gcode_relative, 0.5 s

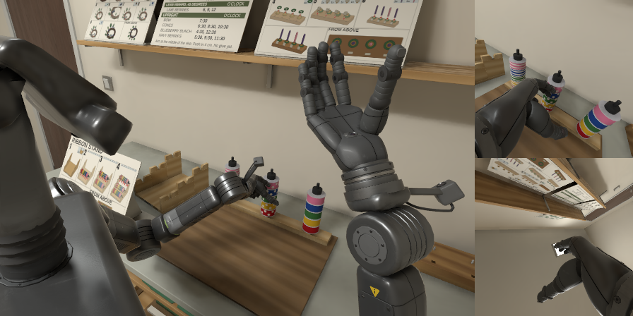R 367 -96 661, -7 7 99, 33 94 -5, 96, tips 15 -12 123, 21 106 124, 4 106 125, -13 107 122, -28 104 102. L 591 267 184, 73 -27 -63, -37 -93 -2, 80, tips 15 1 124, 24 -94 125, 6 -94 125, -10 -40 66, -21 -39 60. Base. Camera 39 -307 692, 53 73 -43, 82 -58 2

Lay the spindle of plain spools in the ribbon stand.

T1 G91 G1 X0.1 Y-0.9 Z-0.1
T2 G91 G1 X72.8 Y-56.9 Z-48.4 A-8.7 B-18.5 C2.5 S80.0
